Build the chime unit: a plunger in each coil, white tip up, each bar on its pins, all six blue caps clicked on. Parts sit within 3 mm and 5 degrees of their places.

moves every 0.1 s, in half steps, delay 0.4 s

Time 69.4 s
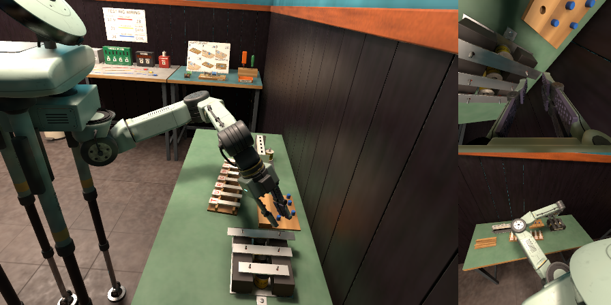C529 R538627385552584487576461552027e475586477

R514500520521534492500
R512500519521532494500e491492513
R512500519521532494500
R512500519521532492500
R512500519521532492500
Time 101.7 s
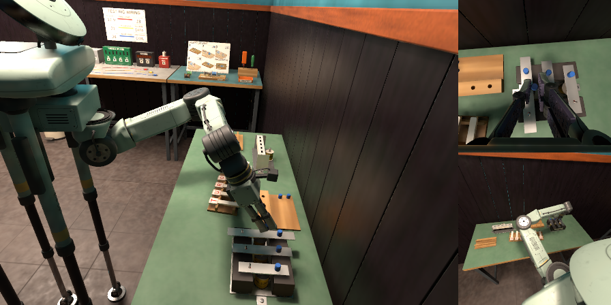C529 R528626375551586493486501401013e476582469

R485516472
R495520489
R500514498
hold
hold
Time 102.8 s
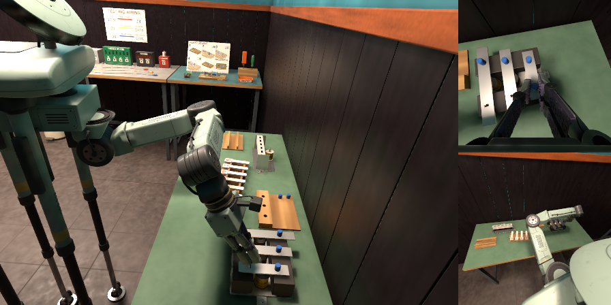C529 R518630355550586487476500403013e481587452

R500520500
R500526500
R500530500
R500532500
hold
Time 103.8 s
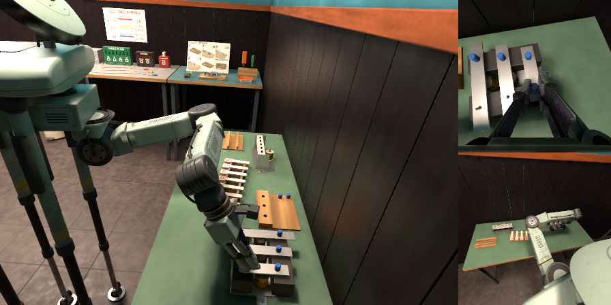C529 R518635355551585487476499403013e482590453

R500496500
hold
hold
R500496500500500500510
hold
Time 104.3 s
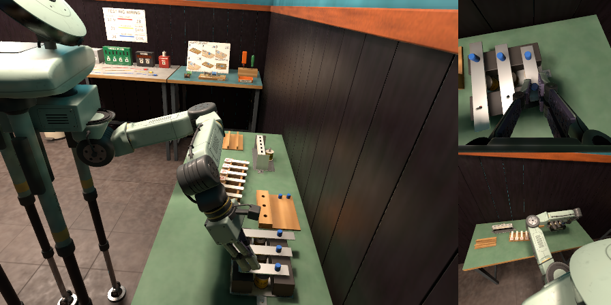C529 R518635355550586488476500403013e482589453

hold
hold
hold
hold
R500492500
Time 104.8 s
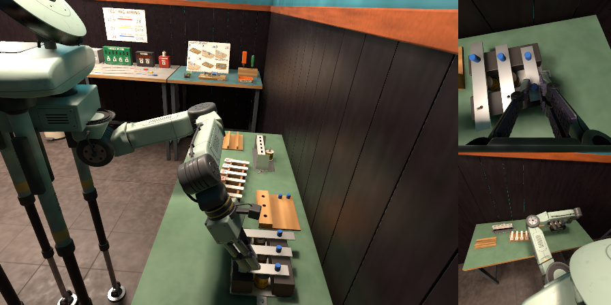C529 R518635355550586488476500403021e482589452

R500478500
R505468511500498500500
R513468528498498500500
R528474555496496500500
R540486581492494499500
R548494594486492499500e481516599
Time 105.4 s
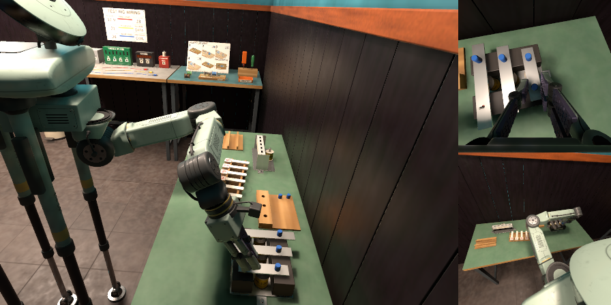C529 R518633355550586488476500403023e482588452

R550500598484492496500e475522604
R550500596485492494500e471526598
R550500598487490495500e468528589
R550498598490488495500e468522575
R550500600496484496500e467514565
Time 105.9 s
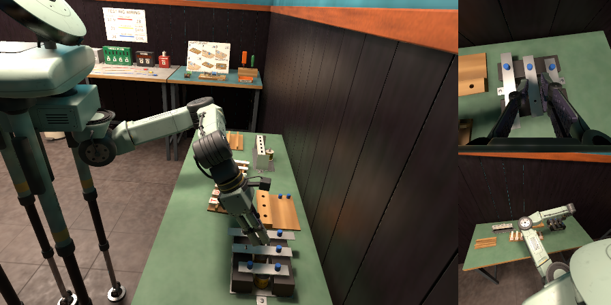C529 R525627371551585485480494402023e479589468

R550500598500484496500
R549502602506482499500
R550502600510482503500
R549500602513482507500
R548504598513482507500e489484509
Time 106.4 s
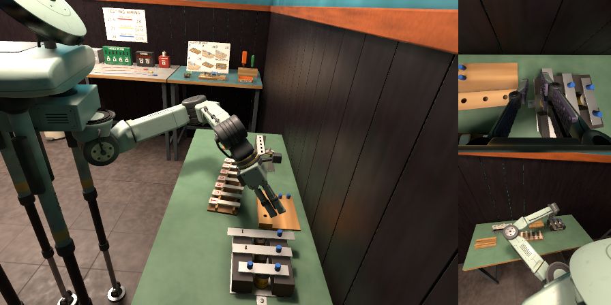C529 R538627397557580482489485402023e470595490

R544508593513484507500e491486507
R541518587511486507500e493496507
R534532574507488507500
R527546553504490504500
R517556532504492502500
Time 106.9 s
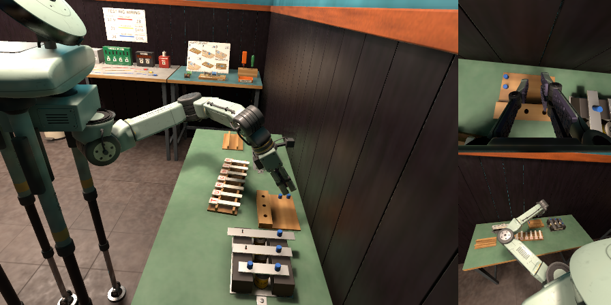C529 R551627423556583497505493400023e465594497

R508554517
R504538504
R500520500
R500508500
hold
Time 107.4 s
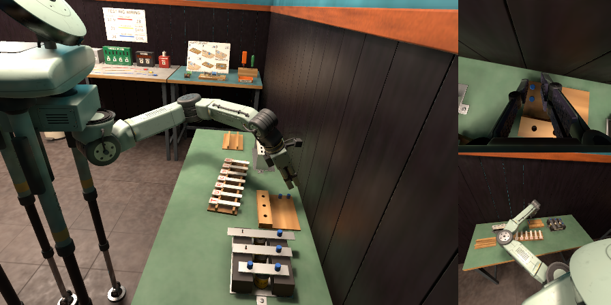C529 R559637440551586508515500401023e465597499

hold
hold
R498512500
R498524500
R500530500e500508502
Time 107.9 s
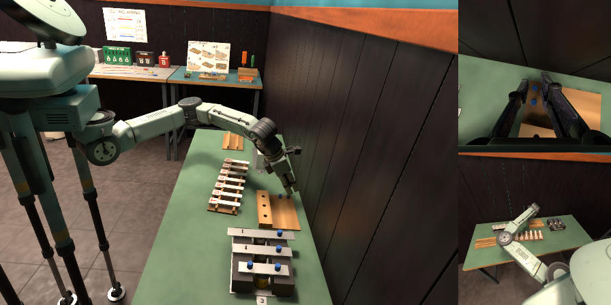C529 R559642441551586508516500401023e465600499

R500526498
R500518500
R500510500
R500504500
hold
R500500500500500500477
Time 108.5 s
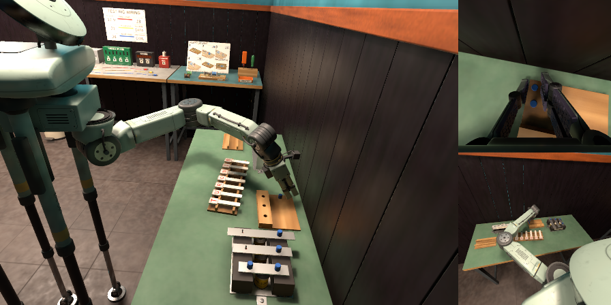C529 R559647440551586508516500401023e465602500

hold
hold
hold
hold
hold
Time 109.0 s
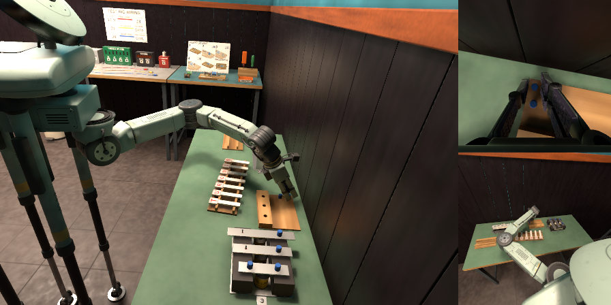C529 R559649440551586508516500401022e465603500

hold
hold
hold
hold
R500482500
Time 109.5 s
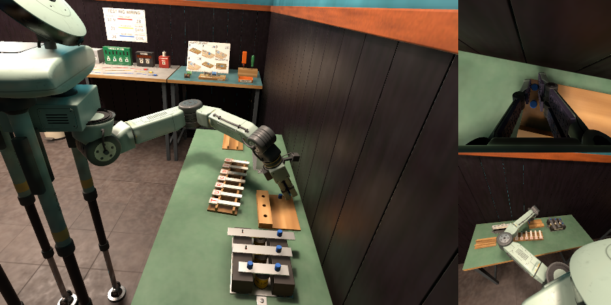C529 R559649440551586508516500401013e465603500

R498462498
R497438494500502500500
R491426487500504500500
R485428474500506500500e499460490
R476440461500506500500e501462486
R468456446500508500500e504470484
R461472433500510500500
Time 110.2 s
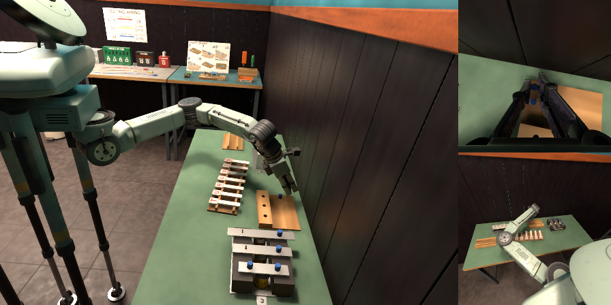C529 R559642440551586508515500401013e465599499

R450486418500510500500
R444494407500512502500
R440498399500514502500e520486464
R440498401500514500500e520484460
R438498401500514500500e521486456
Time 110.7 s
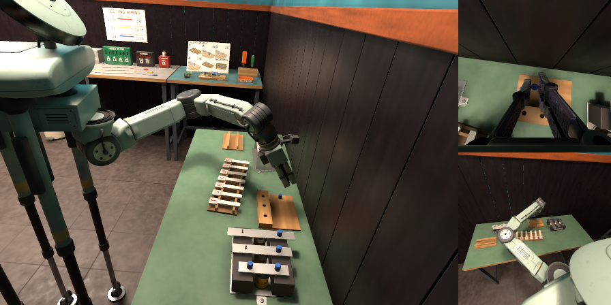C529 R552627428552586504509500400013e466591496

R438498401500514500500e523490450
R439498397500514502500e524486442
R440498399500512502500
R440500403500512500500
R442502407500512500500
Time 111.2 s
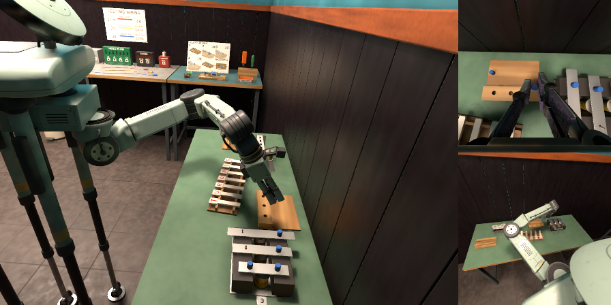C529 R537626403552585499497501400013e471588486

R452506422500508500500
R466510442498504500500
R480516466
R493518489e503502494
R500512500
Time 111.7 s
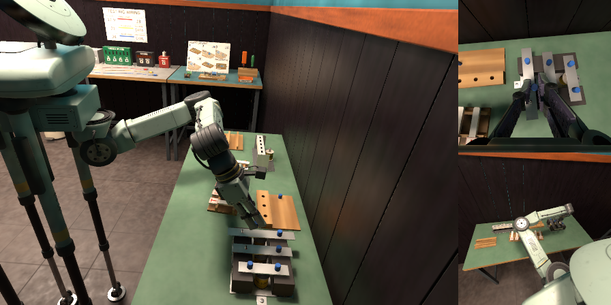C529 R521626377551586493485501401013e477585470

hold
R500502500
R500500500
R500500500
R500506500
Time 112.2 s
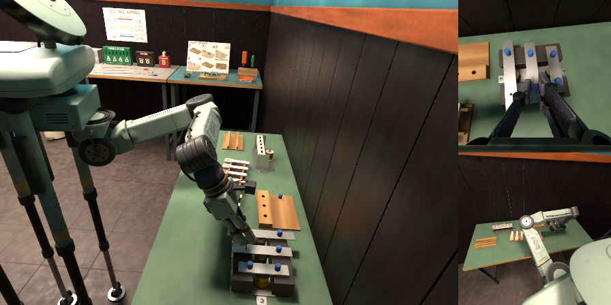C529 R516630369551585492484500401013e479585464

R500512500
R500516500
R500516500
R500518500
R500520500
R500526500
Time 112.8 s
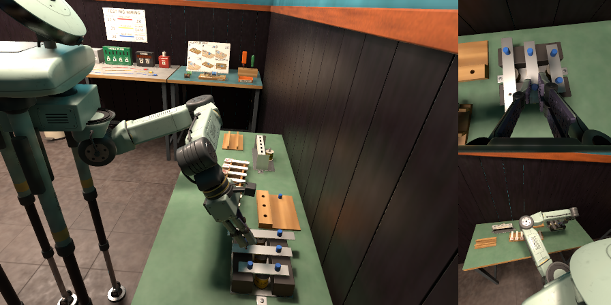C529 R516631369551586492484500401013e479586464

R500530500
R500532500502502502500
hold
hold
R500512500
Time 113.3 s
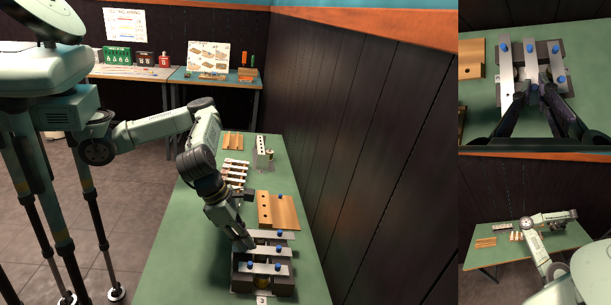C529 R516635369552585491484500401013e480588464

R500498500
R500496500
hold
hold
R500494500500500500510
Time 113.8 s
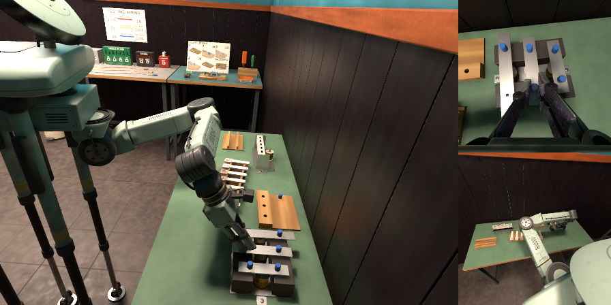C529 R516635369552585491483500401013e480589464

hold
hold
hold
R500502500
hold
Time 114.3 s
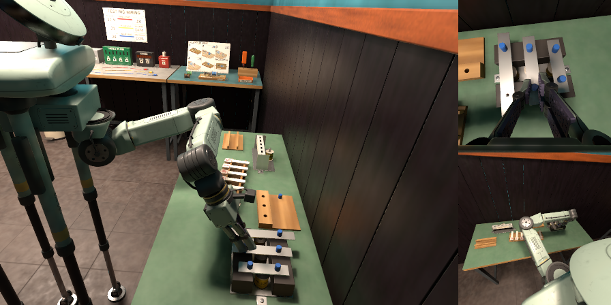C529 R516635369551586491483500401015e480589464

R500494500e496488498
R500480500
R505470511
R513468526
R527474551496502500500
R538484574492504497500
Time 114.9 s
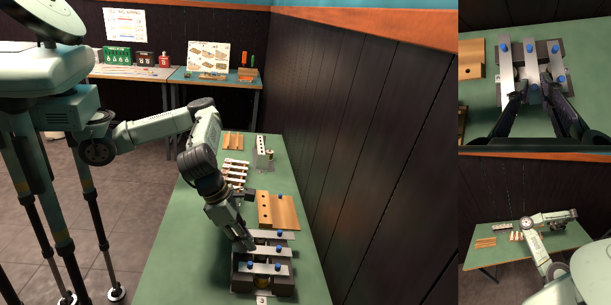C529 R516634369551586492483500401023e480588464

R547494589490506497500
R550498598490506495500e463530599
R550498600495504491500e458524592
R548500596501502490500e460518574
R552500598507502493500e463514560
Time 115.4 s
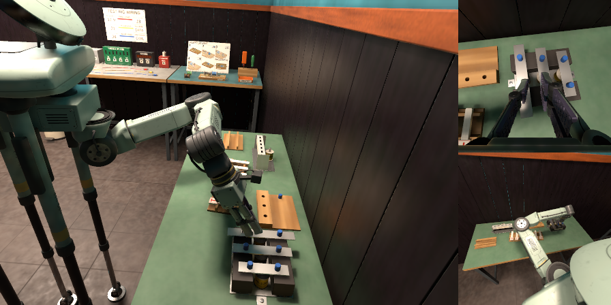C529 R521627378551585489482498402023e476587474

R552500600511500495500e464508552
R550500598510500499500e469506541
R548502596510500503500e472506535
R546506595507502507500e475510531
R545510589503502506500e479516528
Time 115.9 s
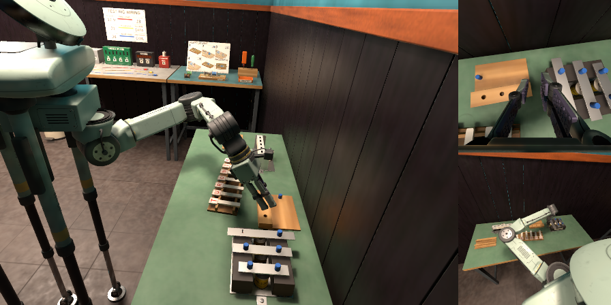C529 R534627404556581485478497403023e466593496

R538520576499504506500e483524524
R532532562497504506500e486526521
R523546547497502506500
R515554528
R506550515500502502500
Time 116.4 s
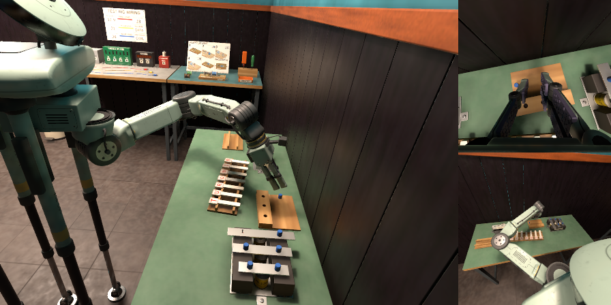C529 R546628429553584489476503403023e459596505

R501538506
R500520502500500500500
R500508498
hold
hold
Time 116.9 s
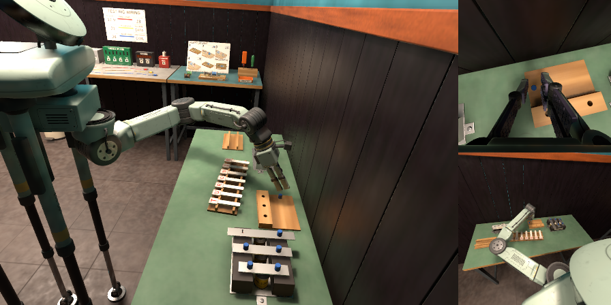C529 R551640440549586487474500403023e457604509

hold
hold
R500512500
R500524500
R500530500
R500526500
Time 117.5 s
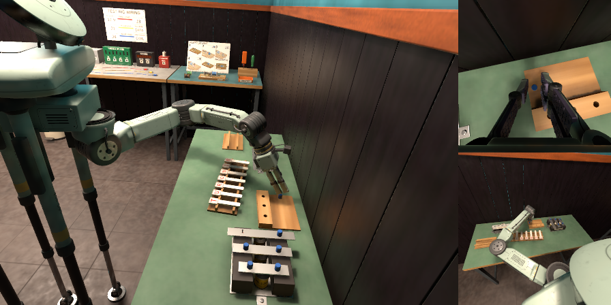C529 R551642440549586487474500403023e457606509

R500518502
R500510502
hold
hold
R500500500500500500477
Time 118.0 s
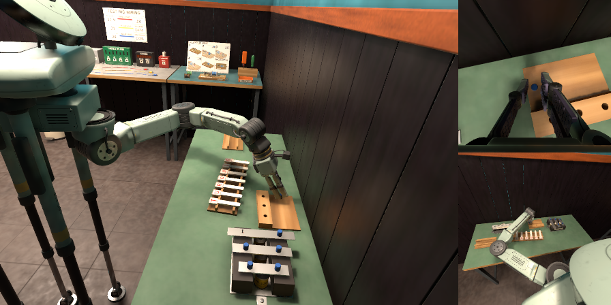C529 R551648440549586487474500404023e456609510

hold
hold
hold
hold
hold
hold
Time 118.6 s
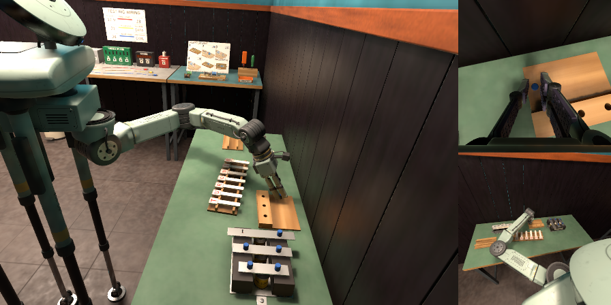C529 R551649440549586487474500404018e456610510

hold
R500484500
R500468498e500476498
R498446496
R495434491
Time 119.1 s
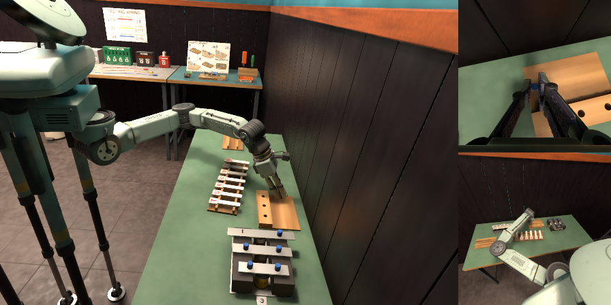C529 R551649440549586487474500404013e456610510

R490434485
R484444476
R478456465
R470464457e507472487
R462476442e510472483
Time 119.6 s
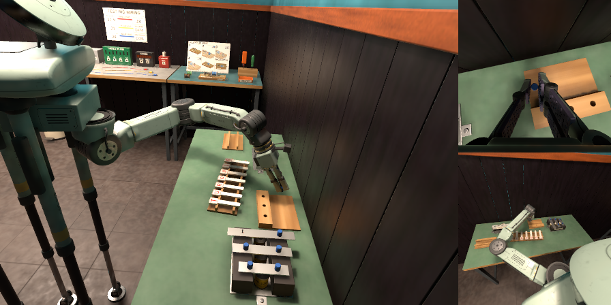C529 R551639439549586487474500403013e457604509

R457486433e512476481
R450494422e519480474
R443494413e523482468
R439498409e526478461
R441498411e527476457
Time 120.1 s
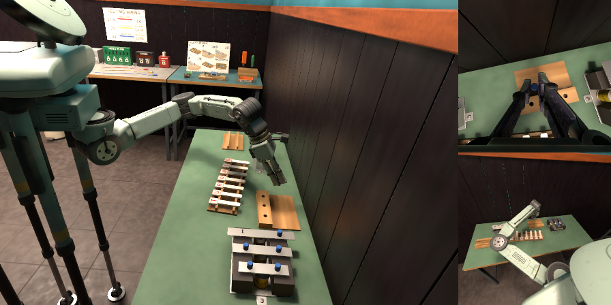C529 R544628429550586487474500403013e459596506

R441498411e530476449
R441498411e530478445
R443500413e530480443
R446502420e528484443
R458506437e521486452
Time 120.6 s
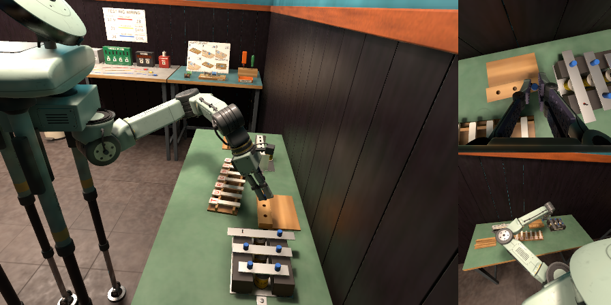C529 R530626407550586487474500403013e465591497

R471510455
R484514476
R495518491
R500514498
hold
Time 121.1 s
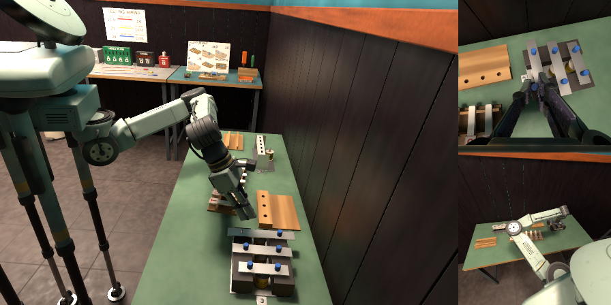C529 R516627386550586487474500403013e472585482

hold
hold
R500506502
R500512502
R500516500
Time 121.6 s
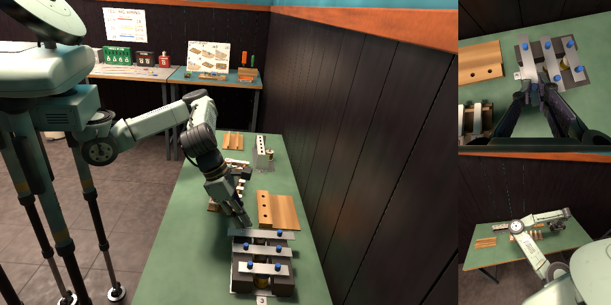C529 R514630382550586487474500403013e473586480

R500516500
R500518500
R500518500
R500526500
R500530500
R500532500
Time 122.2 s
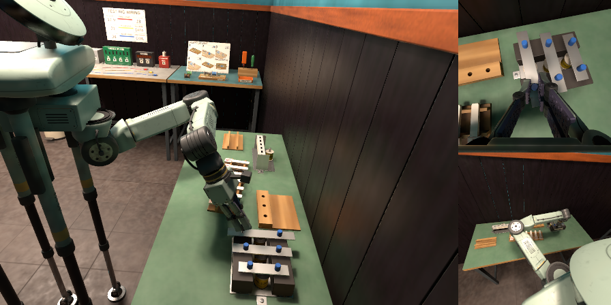C529 R514633383550586487474500403013e474588480

hold
hold
R500510500
R500496500e498490496
R500494500e498490496
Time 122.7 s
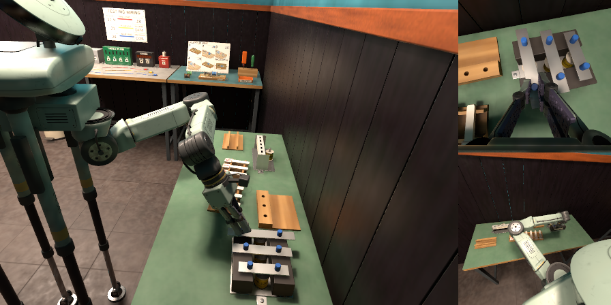C529 R514635383552584486474500403013e474590481

Re498492498
hold
hold
R500492500500500500510
hold
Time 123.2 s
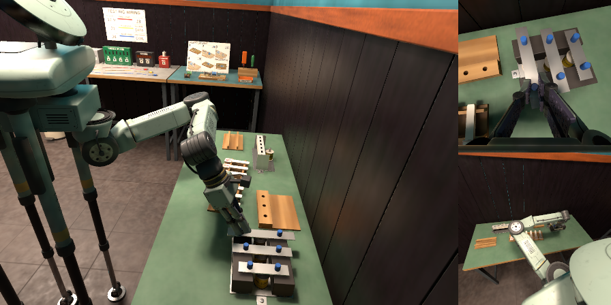C529 R514635383549586487474500403013e474589480

hold
hold
R500494500
R500478500
R498460502500500500503
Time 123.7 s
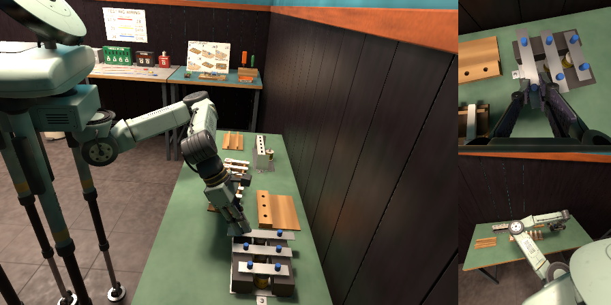C529 R514634383549586486474500403019e474588480

R494450503498500500500
R489444505496500500511
R483446508494502499500
R472446513492502499520e481484528
R464448520488504499500e474488539
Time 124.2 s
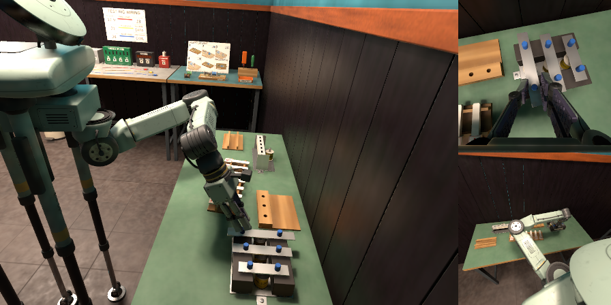C529 R514630383549586487474500403025e473586480

R455450523488504499519
R451454525490502499500
R458464520492502501504
R468476515
R483488510
